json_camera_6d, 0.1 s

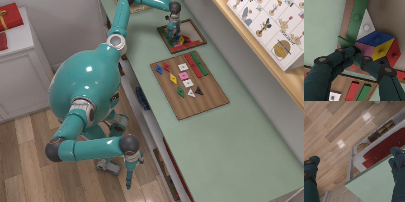R -75 290 1254, 1 57 82, 26 -80 54, 126, tips 0 -75 146, 12 74 147, -12 74 147. L 141 -418 1949, 1 57 82, 82 -47 32, 0, tips 0 9 146, 12 -7 147, -12 -10 147. Base. Camera 1443, -1 -57 -82
{"right": {"position": [-0.075, 0.290, 1.254], "rotation": [-0.964, -0.210, 0.161, 0.264, -0.797, 0.543], "gripper": 0.126, "thumb": [0.000, -0.075, 0.146], "index": [0.012, 0.074, 0.147], "middle": [-0.012, 0.074, 0.147]}, "left": {"position": [0.141, -0.418, 1.949], "rotation": [-0.568, -0.672, 0.476, 0.823, -0.472, 0.316], "gripper": 0.000, "thumb": [0.000, 0.009, 0.146], "index": [0.012, -0.007, 0.147], "middle": [-0.012, -0.010, 0.147]}, "base": [0.000, 0.000, 0.000]}

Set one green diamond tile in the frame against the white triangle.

{"right": {"position": [-0.075, 0.290, 1.254], "rotation": [-0.964, -0.210, 0.161, 0.264, -0.796, 0.544], "gripper": 0.126, "thumb": [0.000, -0.075, 0.146], "index": [0.012, 0.074, 0.147], "middle": [-0.012, 0.074, 0.147]}, "left": {"position": [0.149, -0.458, 1.978], "rotation": [-0.674, -0.602, 0.429, 0.739, -0.560, 0.374], "gripper": 0.000, "thumb": [0.000, 0.007, 0.145], "index": [0.012, -0.004, 0.147], "middle": [-0.012, -0.008, 0.147]}, "base": [0.000, 0.000, 0.000]}
